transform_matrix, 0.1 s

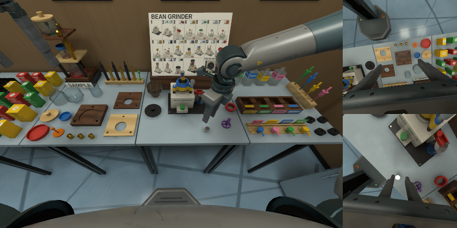R 458 -171 100, 1 0 -100, 65 -76 1, 38. L 478 407 352, 0 0 -100, 0 100 0, 128. Base. Camera 130 0 545, 61 -1 -79, -1 -100 0
right matrix: 0.757 0.654 0.006 0.458 0.654 -0.757 -0.004 -0.171 0.002 0.006 -1.000 0.100; gripper: 0.038
left matrix: -1.000 -0.001 -0.001 0.478 -0.001 1.000 -0.001 0.407 0.001 -0.001 -1.000 0.352; gripper: 0.128
base: 0.000 0.000 0.000

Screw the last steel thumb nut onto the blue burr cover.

right matrix: 0.644 0.765 0.005 0.441 0.765 -0.644 -0.003 -0.177 0.001 0.006 -1.000 0.074
